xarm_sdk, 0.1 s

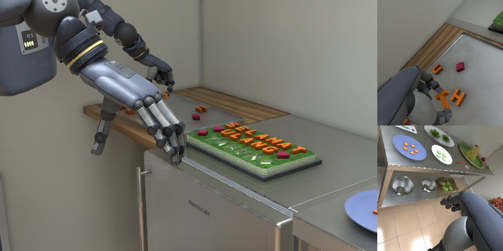R 472 -387 252, 0 0 -100, 100 0 0, 96, tips 15 -12 123, 21 106 124, 4 106 125, -13 107 122, -28 104 102. L 247 572 90, 0 0 -100, -82 -57 0, 19, tips 15 -23 124, 15 -70 125, 6 -44 64, -9 -41 57, -21 -40 52. Base. Camera 696 -1068 510, -20 93 -30, 98 21 -2
right.set_servo_cartesian([472.4, -386.5, 251.8, 180.0, 0.0, 90.0])
right.set_gripper_position(850)
right.move_thumb(14.9, -12.0, 123.1)
right.move_index(21.1, 105.7, 124.2)
right.move_middle(4.0, 106.3, 125.3)
right.move_ring(-12.5, 106.7, 121.6)
right.move_little(-28.2, 104.4, 102.2)
left.set_servo_cartesian([247.0, 572.2, 89.7, -179.9, 0.1, -55.1])
left.set_gripper_position(165)
left.move_thumb(15.2, -23.3, 123.9)
left.move_index(15.0, -70.0, 125.0)
left.move_middle(6.5, -43.7, 64.3)
left.move_ring(-9.5, -41.4, 57.3)
left.move_little(-21.1, -40.5, 52.2)
base.move(0.0, 0.0, 0.0)

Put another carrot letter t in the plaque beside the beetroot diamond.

right.set_servo_cartesian([472.9, -386.4, 251.7, 180.0, 0.0, 90.0])
left.set_servo_cartesian([280.3, 532.2, 92.8, -180.0, 0.0, -53.3])
left.set_gripper_position(32)
left.move_thumb(15.9, -30.8, 122.6)
left.move_index(15.9, -63.5, 123.8)
left.move_middle(6.5, -44.2, 63.2)
left.move_ring(-9.5, -41.7, 56.9)
left.move_little(-20.7, -40.4, 52.1)
base.move(-0.2, 0.1, 0.0)
